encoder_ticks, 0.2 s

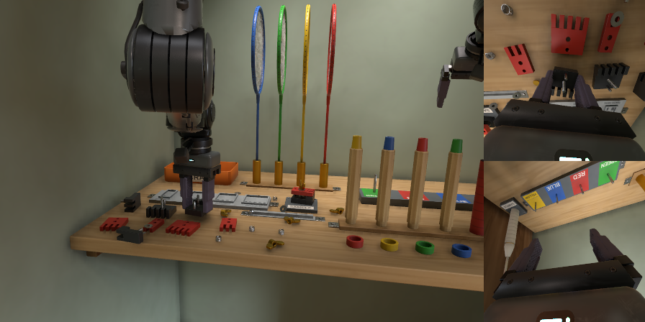R joints -2 20 -1 123 -67 -78 88, 460 -256 268, 57 -8 -82, 16 99 2, 94. L joints -16 -2 16 98 -14 -82 -15, 316 325 34, 0 1 -100, 22 97 1, 43. Torso joints 536. Base. Camera -450 80 318, 96 18 -22, 19 -98 1
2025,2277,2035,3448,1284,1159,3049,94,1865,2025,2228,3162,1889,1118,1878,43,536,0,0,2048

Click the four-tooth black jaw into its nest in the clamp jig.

2026,2277,2034,3448,1284,1159,3049,94,1880,2029,2234,3175,1817,1093,1801,33,536,0,0,2048
